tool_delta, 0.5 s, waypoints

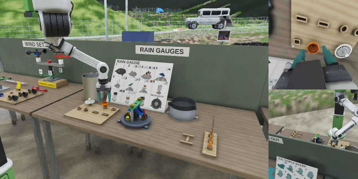R -212 478 1168, 0 100 0, -100 0 4, 62. Base. Camera 548, 0 33 95, 100 0 0

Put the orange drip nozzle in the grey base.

R500499525500500500483 B500500500
